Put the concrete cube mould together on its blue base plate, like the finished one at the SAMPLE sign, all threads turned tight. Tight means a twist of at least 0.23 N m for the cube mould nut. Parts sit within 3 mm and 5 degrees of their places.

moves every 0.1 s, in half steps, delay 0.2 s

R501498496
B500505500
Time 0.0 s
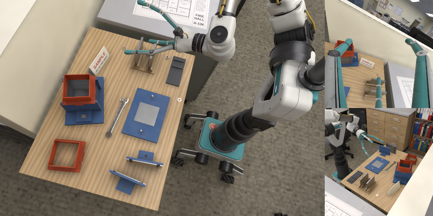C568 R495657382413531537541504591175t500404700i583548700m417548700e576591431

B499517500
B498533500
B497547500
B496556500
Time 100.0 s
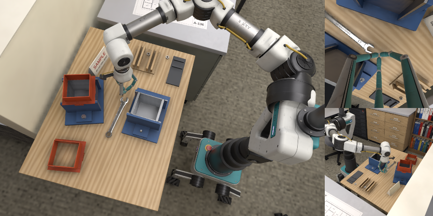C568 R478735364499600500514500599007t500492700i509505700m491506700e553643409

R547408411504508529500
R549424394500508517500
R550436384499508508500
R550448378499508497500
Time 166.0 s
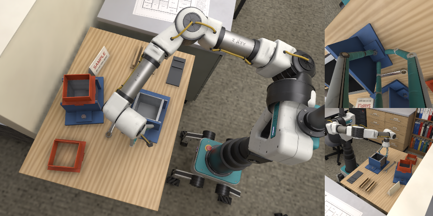C568 R495735312504598517403509476041t500475699i525514699m476514699e535636373

R504530436504500499500
R502540458t500498500
R502542482503500499500
R504530501t500499500
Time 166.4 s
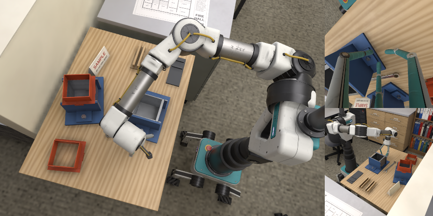C568 R495737302505598520403510476043t500473700i525514699m476514699e533637363

R506514513
R509504522
R509500527
R509498529
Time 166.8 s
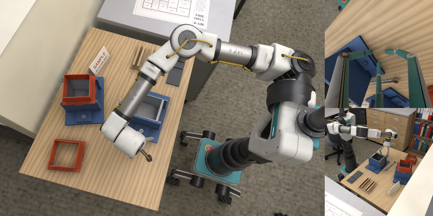C568 R496742302506598520404511476043t500472700i525514699m476514699e532641361

R509500527
R507500528m497499501
R505502527t500495501m496497501
R503502527m495496501
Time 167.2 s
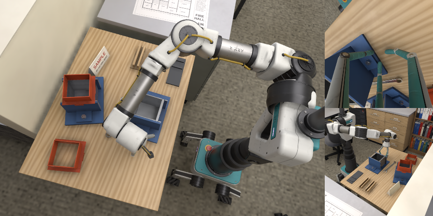C568 R497742305505598519403510476040t500476699i525514699m478517699e532640365

R504502525t500491502m494495501
Rt500489503m493495501
Rt500488503m492494501
Rt500486503m491494501
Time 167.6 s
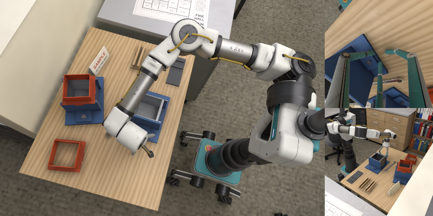C568 R497742305506598519403510476038t500478698i525514699m480517699e533640366

Rt500485503m489494501
Rt500483503m488493501
Rt500482503m487493501
Rt500481503m486493501
R506504519t500480503
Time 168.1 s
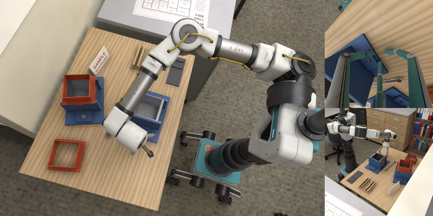C568 R497741305506598519403510476038t500477698i525514699m480515699e533639367

R503504510t500479503m485493501
R501502498t500479503m484494501
R498500487t500480503m484495501
R499498485t500484503m485497502
Rt500502499i496498499m502499500
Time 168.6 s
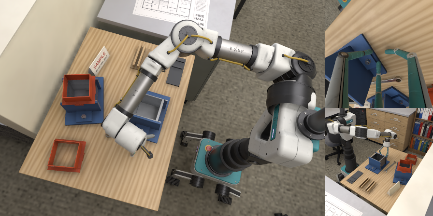C568 R496741304506598519403510476045t500468700i525514699m476511699e533640365

R501498496t500521495i486492496m518495496
Rt500536491i472484490m534487489
Rt500535488i466480484m539482483
Rt500491503i514508504m486510504
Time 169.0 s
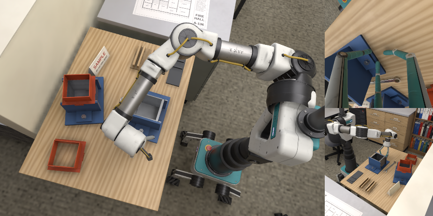C568 R496741303506598520404511476029t500474698i516509697m482507697e532640362

Ri520514507
Rm480514507
Ri508505502
R501492498t500502501i498499501m502499501
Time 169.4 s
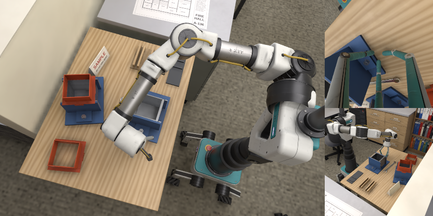C568 R496742303506598520404511476041t500473699i522513699m477513699e532641362

R501466498t500503499i496497499m504498499e503476499
R501438498499502502500t500514496i482489495m518490495e506460506
R502424501495510509500t500503500i499499500m502499500
R504430501489520517500t500508499i491495498m510494498
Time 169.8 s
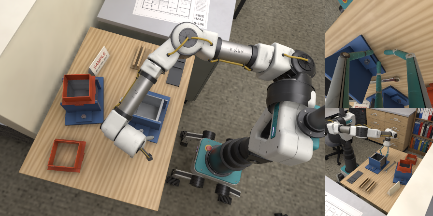C568 R496739302506598520404511476036t500475699i520512699m479512699e532640362

R502440507486530522500t500495502i508505503m492504503
R501448509482534526500
R498450512481536523500
R495452515481538523500t500498501
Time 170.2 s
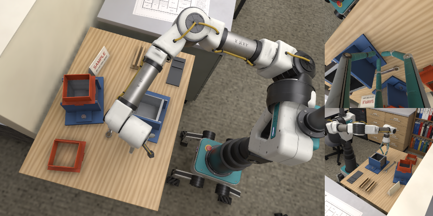C568 R495727303496599513401498490029t500478699i518510699m482510699e536629370

R491454520482540521500m499501500
R487456523482542519500
R484460528484542515500
R478462530485544512500
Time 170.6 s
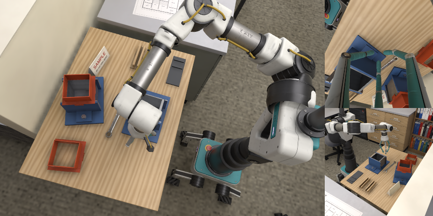C568 R493720305486599505402486510034t500476700i520512699m480511700e539624378

R474466535488544509500
R472470537490546505500e518486528
R469476540490546503500
R468480542490546503500
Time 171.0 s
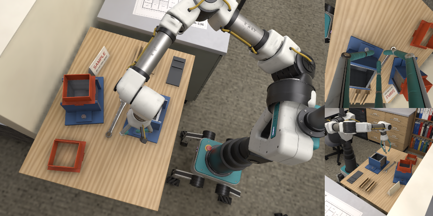C568 R489714311480598501409481536034t500476700i520512699m480512699e543621386

R467488544490546503500
R467492544490546503500
R465498545489546500500
R465502543490546498500
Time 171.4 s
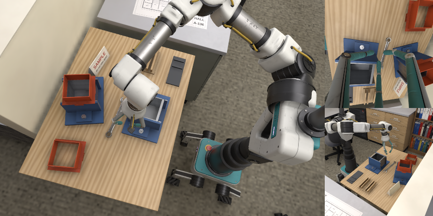C568 R483711318479598500422483560034t500476700i520512699m480512699e546620390

R465510543491544495500
R466514541495544492500
R467520537494544487500
R470526532495544485500
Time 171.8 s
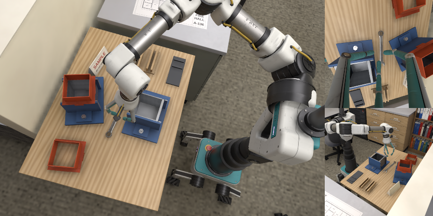C568 R477712326481598500441488580034t500476700i520512699m480512699e547622393

R473532528495544483500
R479538524496542482500
R484542515497540480500
R488546509498536482500e478538473
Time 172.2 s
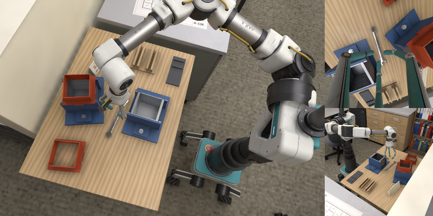C568 R473717332490599501463496593034t500476700i520512699m480512699e544626392

R494552504500526489500e480536478
R498556499e488532487
R501540498500504500500
R503522499500500500500
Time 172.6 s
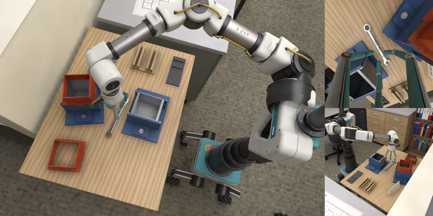C568 R471725334500600500481500598034t500476700i520512699m480512699e541633388

R503506499
hold
hold
hold
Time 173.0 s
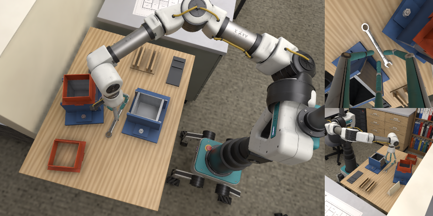C568 R471730334500600500482500598034t500476700i520512699m480512699e540635387

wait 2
R503532499500496500500
R503564499500494500500
R503586499
R501578498
R501548498
R503522499
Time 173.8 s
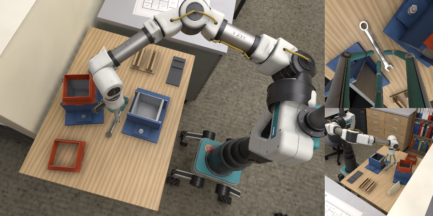C568 R472738334501600500479500598034t500476700i520512699m480512699e539640387

hold
Rt500503500i498499500m503499500
Rt500505500i496498500m504498500
Rt500506500
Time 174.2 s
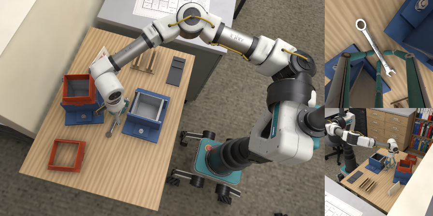C568 R471744334500600500479500598034t500476700i520512699m479511699e539644386

Rt500505500i496498500m505498500
Rt500502499i498499499m502499499
Rt500506498i493496498m507496498
R502502501t500507498i491494497m509496497
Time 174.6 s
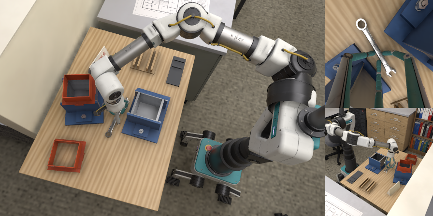C568 R472744334500600500479500598026t500481700i516510699m483510700e539644386

R502500513m508497498
R501500526
R500500540m504501500
R502500547
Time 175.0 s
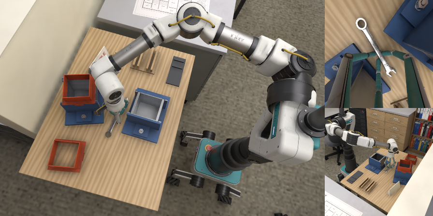C568 R472744335500600500479500598019t500484699i516509699m487506698e539644387

R502500547
R502500541
R501500526m505502499
Rt500503499i493497498m504502499
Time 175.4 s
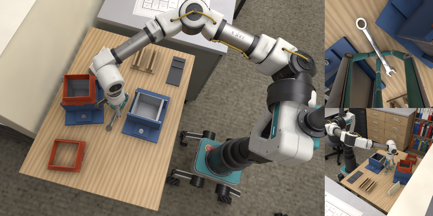C568 R471744343500600500479500598019t500485699i516509699m487506699e541644391

Rt500501500i498499500m501500500
Rt500499500i501500500m499500500
Rt500498500i501501500m498501500
Rt500498500i502501500
Rt500498500i502502500m497502500
Rt500496500i504503500m496503500
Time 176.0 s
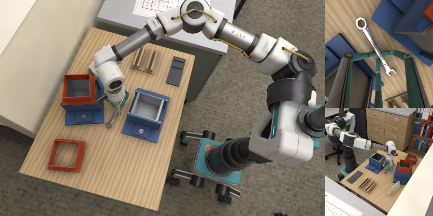C568 R471744345500600500479500598022t500483699i517509699m485506698e542644393

Rt500496500m497502500
Rt500496500i504503501
Rt500497500
Ri503502501
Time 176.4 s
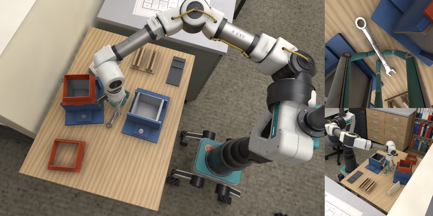C568 R471744345500600500479500598029t500480699i520511698m482509698e542644393

hold
Rt500501500
Rt500500501i500500501m501502500
Rt500504499i494497499m506499499
Rt500505499i492496499m507497499
Rt500504499i494497499m504498499
Rt500496502i504502502m494504502
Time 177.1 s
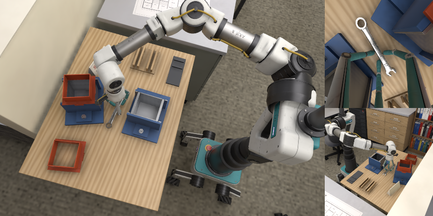C568 R471744345500600500479500598027t500479698i518510698m484509698e542644393

Ri505503502m492506502
Rt500496501i505503502m492506502
Rt500497500i505503501m495504501
hold
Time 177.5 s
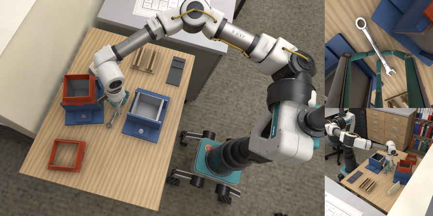C568 R471744345500600500479500598031t500478700i519511699m480511699e542644393

hold
Ri504502501
Rt500501500
hold
Ri503502501m499501501
R500482500t500499500i504502501m498501501
R500448500
R503414499499506504500i501501500m499500500e512450513
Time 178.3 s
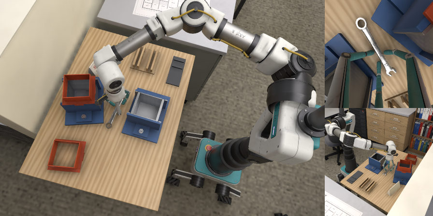C568 R471744345500600500479500598036t500477699i521512699m478513700e542644393

R505394498500520513500i498499499m501499499
R505390498498532518500m502499499
R505392498496540522500i498499499
R505394498494542521500
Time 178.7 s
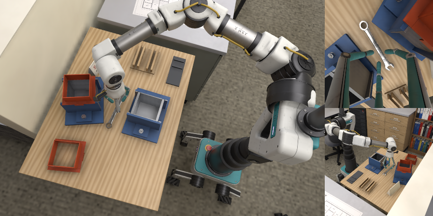C568 R471731345496600500485499599038t500476699i523513700m478513700e545633396

R503398497494542523500i499499500
R503408499494538521500
R503426499494532517500
R501448496496522511500e519466507
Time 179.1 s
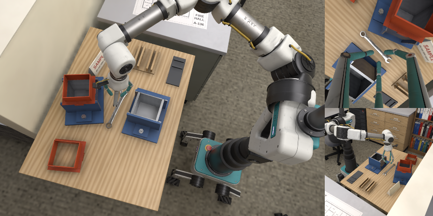C568 R471716345484599499506502600037t500476699i522513699m478513699e550625401

R501470496498512506500e508482501
hold
hold
hold
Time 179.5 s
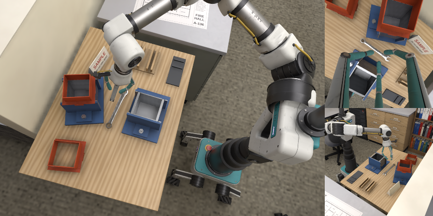C568 R470705345476597500521505598036t500476699i521512699m478513699e554618402

hold
Rt500496501i503502501m497501501
Rt500479505i518511505m482510505
Rt500457505i540523505m460523505
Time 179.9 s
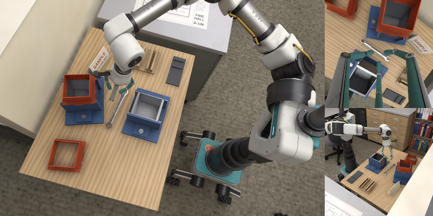C568 R471705345476597500521505598037t500476699i521512699m478513699e554618402

Rt500440500i552530500m448530500
Rt500455496i543525495m457525495
Rt500472494
Rt500490497
